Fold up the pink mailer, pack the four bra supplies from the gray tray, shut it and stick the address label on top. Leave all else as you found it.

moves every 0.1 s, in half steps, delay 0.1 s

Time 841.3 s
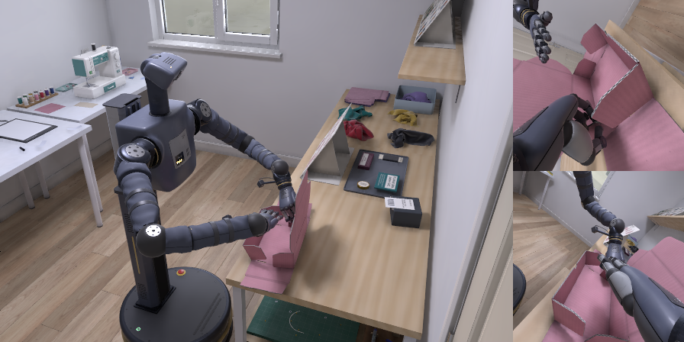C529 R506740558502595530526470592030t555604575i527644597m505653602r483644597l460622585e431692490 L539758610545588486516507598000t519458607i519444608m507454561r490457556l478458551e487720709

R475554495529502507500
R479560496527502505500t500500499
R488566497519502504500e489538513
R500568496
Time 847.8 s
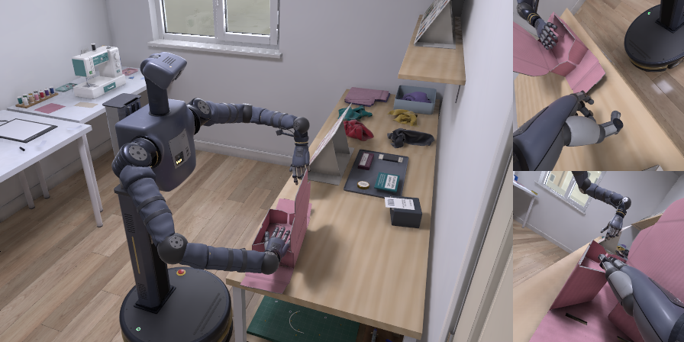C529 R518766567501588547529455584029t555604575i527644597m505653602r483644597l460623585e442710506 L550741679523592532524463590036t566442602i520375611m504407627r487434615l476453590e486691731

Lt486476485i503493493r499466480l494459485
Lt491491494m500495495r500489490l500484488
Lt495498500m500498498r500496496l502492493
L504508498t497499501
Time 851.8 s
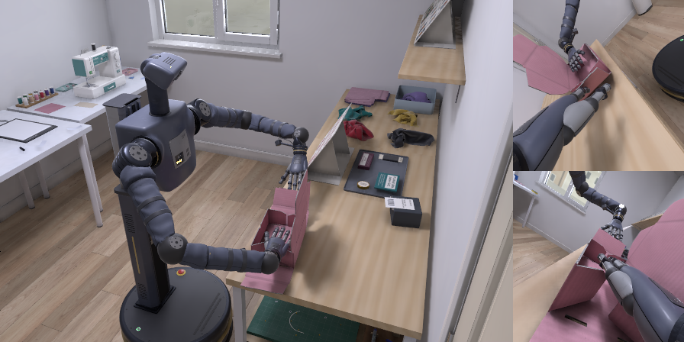C529 R518766567502588547529455584029t556604574i527644597m505653602r483644597l460623585e442710506 L545747660514599497526500597062t583437596i523364603m504356610r484359601l461377585e485699730

Lt437581504m500509497l507499499
Lt449544493m500502498
Lt475520489
Ll501499499
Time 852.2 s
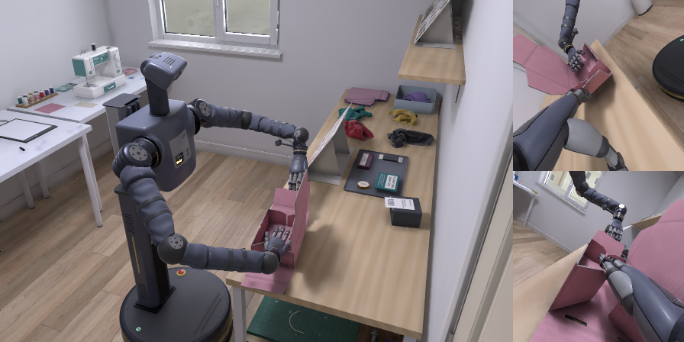C529 R518766567502588547529455584029t555604574i527644597m505653602r483644597l460623585e442710506 L545747660514599497526500597096t520531612i521371607m504370609r487369604l469376584e485699730

Lt497501499i500502503m500503503r500503502l501501501
L496500500501500512500t499491507i500510509m500512509r500511509l503508509
L489498507505500528500t499489509i500511510m500513510r500512510l502509510
L491498509503500524500t500490507i500513509m499513509r500511509l502509509
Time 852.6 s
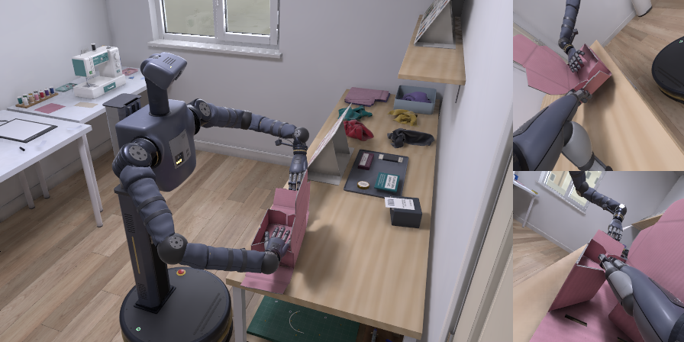C529 R518766567502588547529455584029t555604574i527644597m505653602r483644597l460623585e442710506 L544747660510599497526500597096t515533610i521373610m505373612r487373607l470377586e485699729

L495500507497500510500t500493505i500514509m499512508r500512508l501511509
L493500505494500505500i500514508m500512507r500512507l500511509
L493500507494500503500t500497502i500513506m500512504r500512505l500510507
L495500507494500501500t500497501i500514503m500513501r500512503l500509506
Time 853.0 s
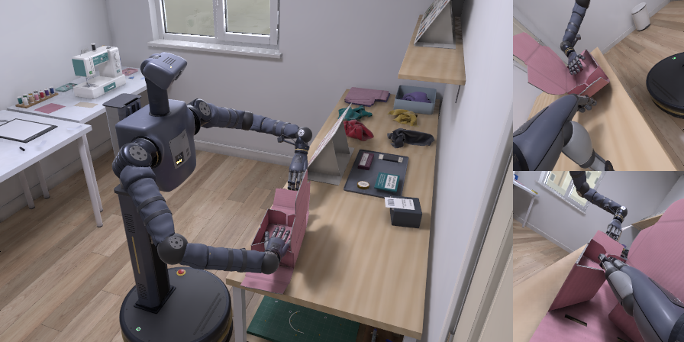C529 R518766567502588547529455584029t555604574i527644597m505653602r483644597l460623585e442710506 L541746663499600495525505597096t515521618i521392623m504392625r487390620l472393600e485699729

L496500504494500501500t500494503i500511501m500512500r500510501l501508505
L494500501494500503500t500492504i500512500m500513500r500513500
L492500497494500503500t500489505i500511500m500513501r500512500l500507503
Rt505498500 L491500493494500503500t500489503i500512500m500512500r500512500l500507503e493492509
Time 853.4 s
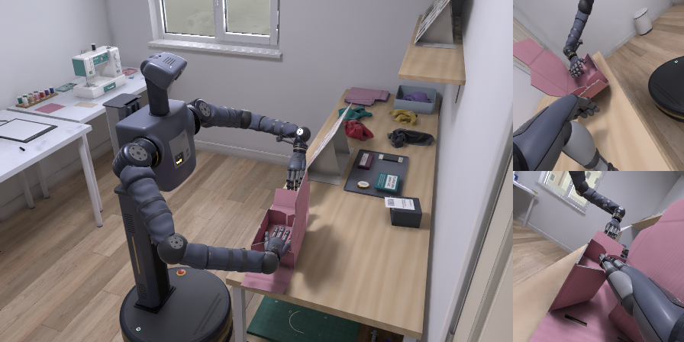C529 R518766567502588547529455584029t555604574i527644597m505653602r483644597l460623585e442710506 L540746664498600491525509596094t515516621i521406625m504406625r487403622l472402605e484698730

L491498491494500503500t500489502i500512500m500512500r500512500l500507503
L491498491494500503500t500490500i500512500m500512500r500512500l500512502
Rt504498501 L491502493494500503500t500489500i500511500m500511500r500512500l500515501
L491502493492500501500t500490500i500505500m500505500r500505500
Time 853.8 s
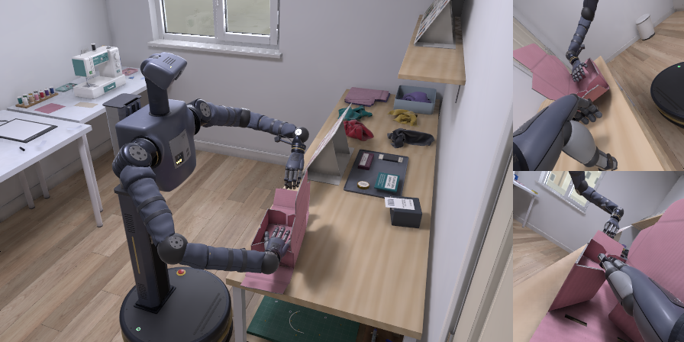C529 R518766567502588547529455584029t556604574i527644597m505653602r483644597l460623585e442710506 L537746662496599486525514596065t515502625i521422626m504421625r487419622l472411609e482697732

L491502493492500501500t500489500i500503500m500503500r500505500l500508500
L491504493492500503500t500489500r500503500l500504500
L493504493492500503500t500489500
L493504493492500503500t500497500i500502500m500501500
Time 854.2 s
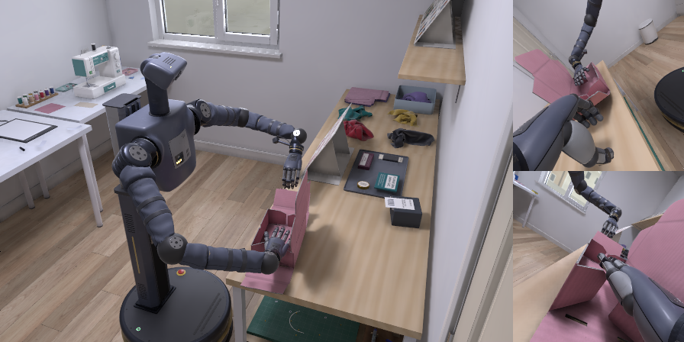C529 R518766567502588547529455584029t557604574i527644597m505653602r483644597l460623585e442710506 L534746661495598480525520595046t515489625i521428626m504428625r487427622l472425609e480697733

Rt502498502 L491504493492500503500t501489499i500507499m500504499
L493502493492500503500t500494500i499500500m500501500
L497502490492500503500t501489498i500503499m500502499
L501504490492500503500t499500500i500496500m500498500
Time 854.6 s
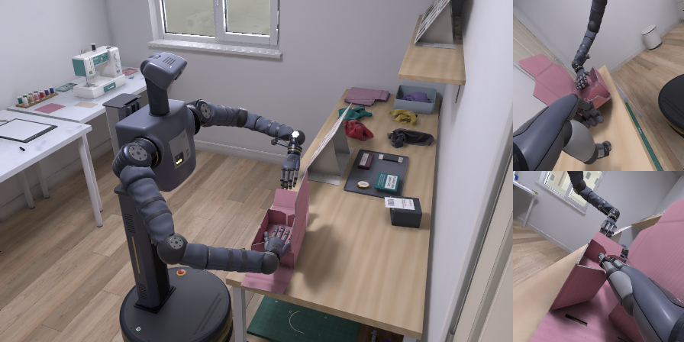C529 R518766567502588547529455584030t557604574i527644597m505653602r483644597l460623585e442710506 L532746660494596474524526593032t515478624i521432625m504430625r487428622l472426609e479698734

L503504490492500503500t500501500
L501502490492500503500
L501502490494500503500
L501500490494500503500
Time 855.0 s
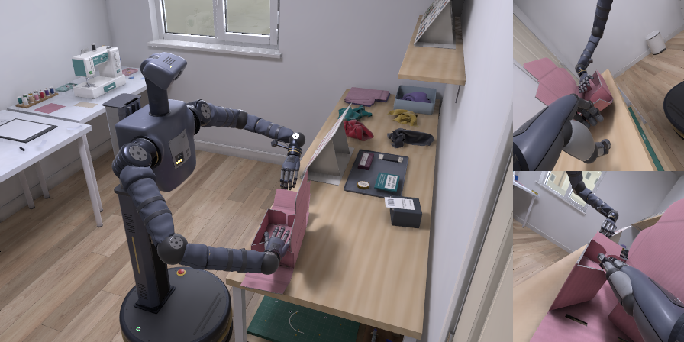C529 R518766567502588547529455584030t556604575i527644597m505653602r483644597l460623585e442710506 L532746658492595468524533591033t515477624i521429625m504429625r487428622l472426609e478700733

L501500490492500501500
Rt502498501 L497500474492500501500
L491498455492500503500
L487496443490500503500
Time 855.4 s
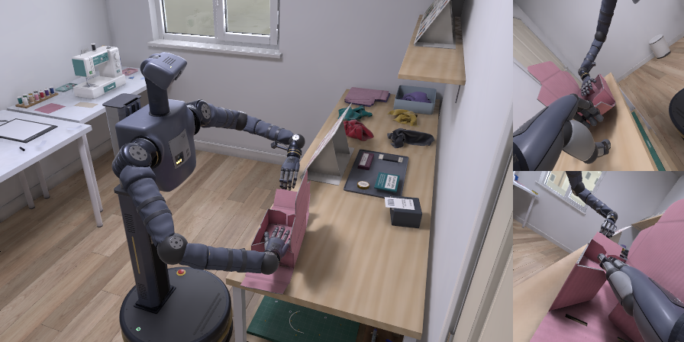C529 R518766567502588547529455584029t554604575i527644597m505653602r483644597l460623585e442710506 L531746653491592462524539589033t515477624i521429625m504429625r487428622l472426609e478703732

Rt503498501 L487494441488500503500
Rt502499501 L488492443486500504500
Rt503499501 L488490445485500506500
R495528494504498500500 L488492443487500506500m500500501e504520481
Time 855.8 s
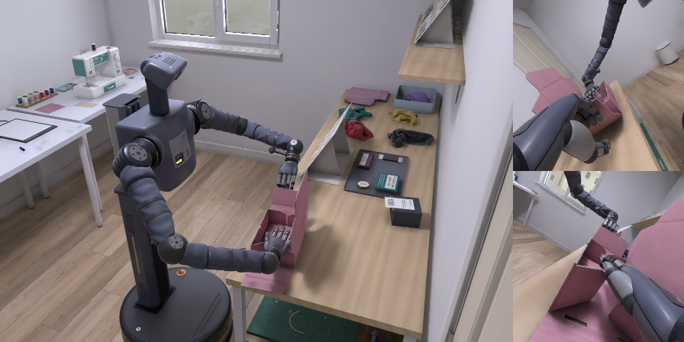C529 R518766567501588547529455584029t553604575i527644597m505653602r483644597l460623585e442710506 L528744642489589455523546586033t515477624i521429625m504429625r487428622l472426609e479707729

R501528494501498494500t505498500 L489496443488500503500e506520481
R503528494501498490500 L489498443488500503500e503524477
R505528493501498490500t505497501 L487500441488500503500e503526475
R500530496501498494500 L487504441
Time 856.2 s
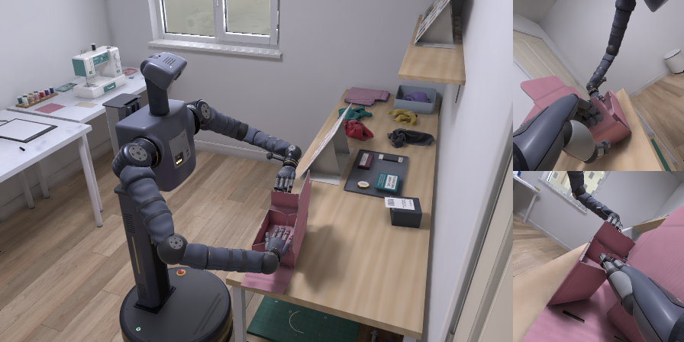C529 R520767566508589546525454585028t555605573i527644597m505653602r483644597l460623585e442710506 L524742628485582445521557580033t515477624i521429625m504429626r487428622l472426609e480714723

R496530496502500498500 L487508443498500500500m500499500
Rt504497503 L491510453
Rt503497503 L494514464
R492530497t503497504 L497514472504500500500i500499501
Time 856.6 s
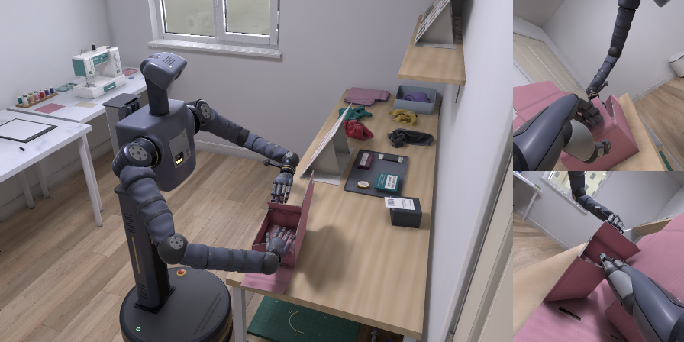C529 R521767566509589546524454585029t556604573i527644597m505653602r483644597l460623585e442711507 L521744618485581444521558579032t515477624i521430625m504430625r487428622l472426609e482718718

L497518474510500497500
L498520478518500496500m500496502
Rt504496503 L498524484526500495500m500495502
L501528488529500493500
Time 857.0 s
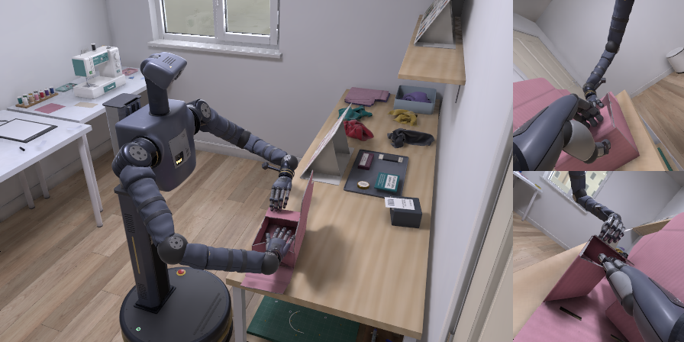C529 R521767566509589546524454585029t555604574i527644597m505653602r483644597l460623585e442711507 L520747613487586451522551583033t515477624i521428626m504429625r487428622l472426609e485717716

L501528490531500492500
Rt506496502 L501530490533500492500
Rt507496502 L501530492533500492500m500501500
L501530492533500492500
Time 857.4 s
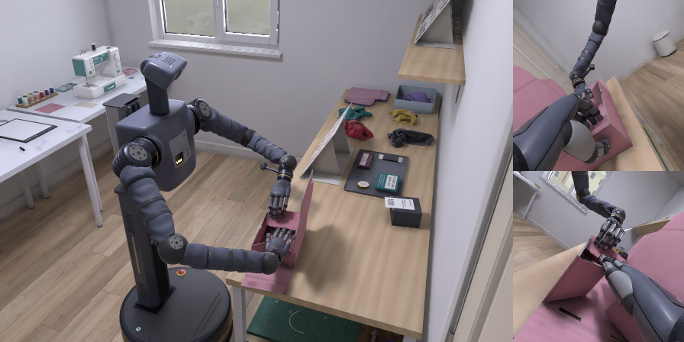C529 R521767566509589545524454585029t553604575i527644597m505653602r483644597l460623585e442711507 L520752612493596472525529592036t515477624i521427626m504426626r487428622l472426609e491714712

R491528495 L501532492533500492500i500502499m500502500
Rt507496502 L501530494531500492500
L502526496527500493500i500502499m500502500
L502516498517500494500i500502500
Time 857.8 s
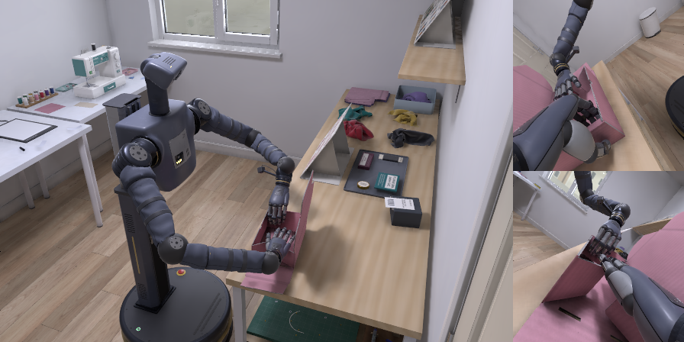C529 R521767566509589545524454585029t554604575i527644597m505653602r483644597l460623585e442711507 L520758612498600492526508596035t515478624i521428625m504427626r487428622l472426609e495713708

hold
Lm500501499
Rt504497502
Lt500498500i500501500m500502499r500503500l500502500
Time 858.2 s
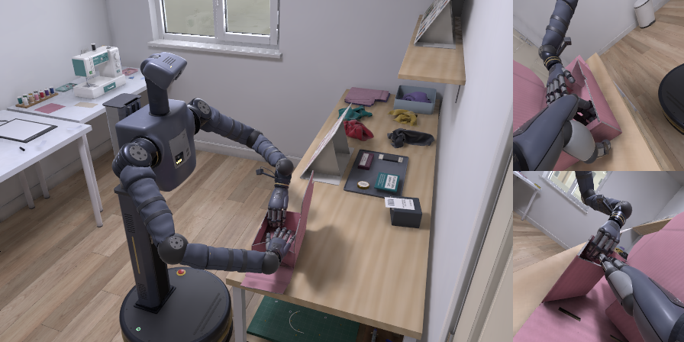C529 R521767566509589545524454585029t554604574i527644597m505653602r483644597l460623585e442711507 L520760612500600500526500597034t515478624i521429625m504428625r487428622l472426609e496712706

Rt505497502 L502504500t500496500i500499500m500501500r500505500l500505500
Lt500496500m500500501r500505500
L502502502t500496500m500499500r500505500l500505500
L502502502t500498500i500501500m500501500r500501500l500502500
L504502502t501484495i500509498m500505498r501503499
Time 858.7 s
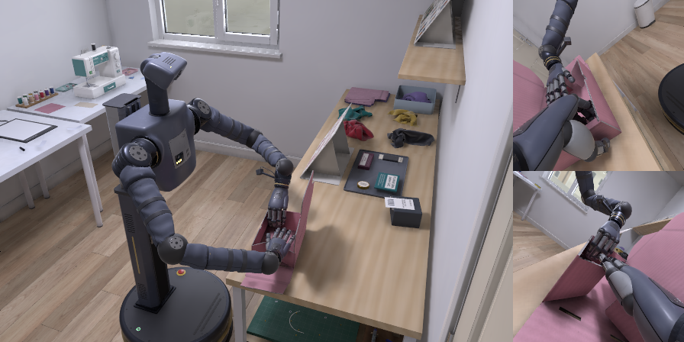C529 R521767566509589545524454585029t555604574i527644597m505653602r483644597l460623585e442711507 L520760612501600500526500597031t515474624i521428625m504428626r487431622l472431609e496712706

L504502502t503472489i499516496m500509497r501506498
Rt505496502 L504502502t504467486i499519495m500510497r501507498
L502498498i499514496r500504499
L502494496500498500500t501479491i500512496m500506499r500502500l500503500
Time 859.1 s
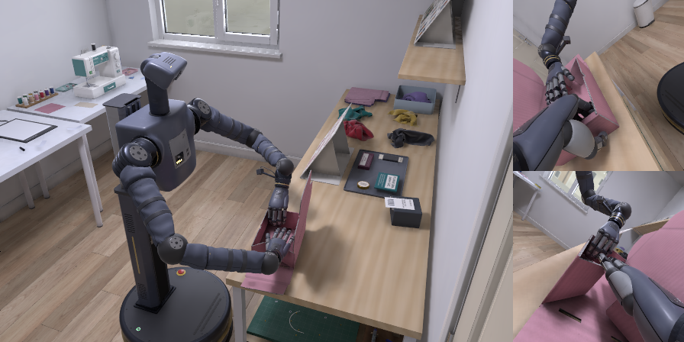C529 R521767566509589545524454585030t556604574i527644597m505653602r483644597l460623585e442711506 L520760614500600500526500597007t517460620i520439623m504436623r488436621l472432609e496712707

Rt506496502 L504494496t501480491i500515495m500506499r500502500l500504500
Rt507495502 L504494498t501479490i500516494m500507498l500505500
L504494500t501478489i499517494m501508497r500503499l501504500
L504496502i499518494m501509497l501504500
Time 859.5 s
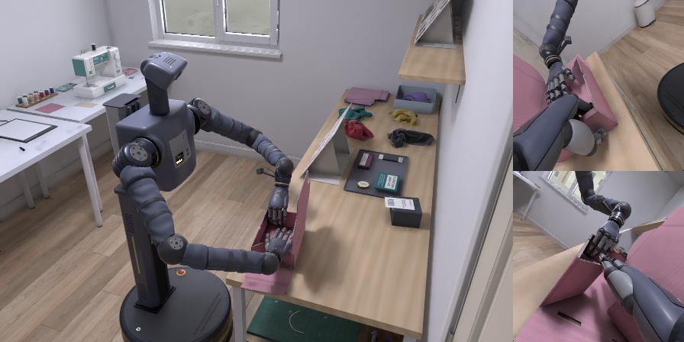C529 R521767566509589546524454585030t555604574i527644597m505653602r483644597l460623585e442711507 L520760614500600500525500597004t517457621i521439624m504438623r488438621l472436609e496712707

Rt507496503 Lr500503499
Rt501499503 L504498504i500519493m500510497
Rt498500503 Lt500477489m500511496l500503499
hold
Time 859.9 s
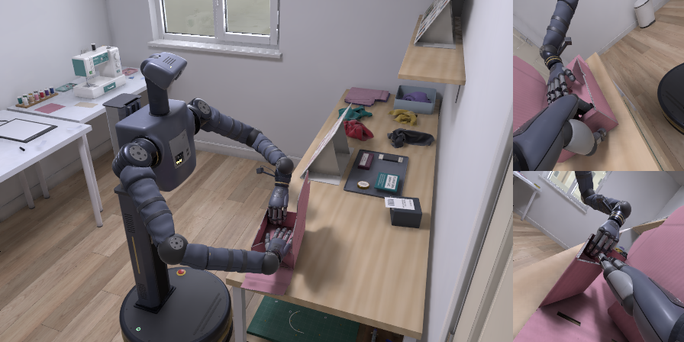C529 R521767566509589545525454585030t556603574i527644597m505653602r483644597l460623585e442711507 L520759614500600500525500597003t517457621i521439625m504439624r488438621l473439610e496712708

Rt498499502
Rt498499502 L505500506
Rt500498502
Rt501498502
Rt502498502
